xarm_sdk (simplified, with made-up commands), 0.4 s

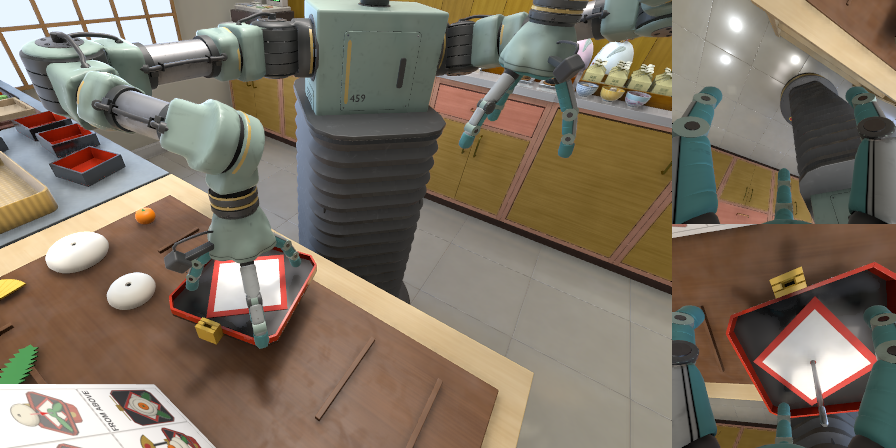R 481 -301 105, 14 2 -99, -98 -14 -14, 142, tips 0 -95 138, 83 48 139, -82 47 138. L 402 115 311, 0 0 -100, 20 -98 0, 142, tips 0 82 147, 71 -41 147, -71 -41 147. Base. Camera 823 -264 515, -75 20 -63, 22 98 5
right.set_servo_cartesian([480.7, -301.0, 105.0, -171.9, -0.2, -82.0])
right.set_gripper_position(850)
right.move_thumb(0.0, -95.2, 138.4)
right.move_index(82.5, 47.6, 138.6)
right.move_middle(-82.1, 47.2, 138.5)
left.set_servo_cartesian([402.0, 114.9, 311.1, 179.9, -0.2, 11.4])
left.set_gripper_position(850)
left.move_thumb(0.0, 82.0, 146.6)
left.move_index(71.1, -41.0, 146.5)
left.move_middle(-71.1, -41.0, 146.5)
base.move(0.0, 0.0, 0.0)

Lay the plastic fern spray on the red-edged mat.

right.set_servo_cartesian([456.2, -304.1, 114.5, -176.0, 0.2, -87.2])
right.move_thumb(0.0, -81.2, 146.7)
right.move_index(70.3, 39.9, 146.6)
right.move_middle(-71.2, 41.7, 146.2)
left.set_servo_cartesian([401.9, 115.0, 311.2, 179.9, -0.2, 11.4])
